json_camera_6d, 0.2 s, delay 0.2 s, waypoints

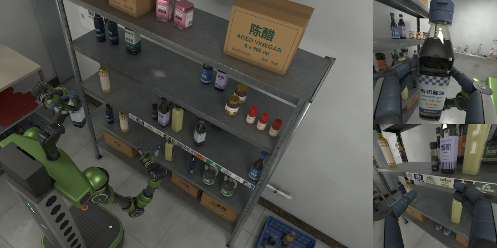R -227 132 1832, 3 -68 73, 100 8 3, 72, tips 0 -46 145, 12 44 146, -12 44 146. L -579 -90 1513, 98 19 -7, -19 72 -67, 51, tips 0 35 145, 12 -34 146, -12 -34 146. Base. Camera 2442, 8 -67 -74
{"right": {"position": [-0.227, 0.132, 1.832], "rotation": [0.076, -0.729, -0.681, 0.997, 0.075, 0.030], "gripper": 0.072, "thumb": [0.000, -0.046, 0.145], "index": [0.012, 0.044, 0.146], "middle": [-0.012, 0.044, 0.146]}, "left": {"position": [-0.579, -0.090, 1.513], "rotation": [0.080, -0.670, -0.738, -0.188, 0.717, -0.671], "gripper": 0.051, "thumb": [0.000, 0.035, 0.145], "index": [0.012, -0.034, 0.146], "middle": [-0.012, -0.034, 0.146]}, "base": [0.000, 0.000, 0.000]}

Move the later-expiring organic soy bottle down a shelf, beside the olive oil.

{"right": {"position": [-0.228, 0.132, 1.832], "rotation": [0.076, -0.728, -0.681, 0.997, 0.075, 0.030], "gripper": 0.073, "thumb": [0.000, -0.046, 0.145], "index": [0.012, 0.044, 0.146], "middle": [-0.012, 0.044, 0.146]}, "left": {"position": [-0.569, -0.086, 1.545], "rotation": [0.077, -0.669, -0.740, -0.176, 0.721, -0.670], "gripper": 0.036, "thumb": [0.000, 0.007, 0.138], "index": [0.012, -0.010, 0.140], "middle": [-0.012, -0.009, 0.140]}, "base": [0.000, 0.001, 0.000]}
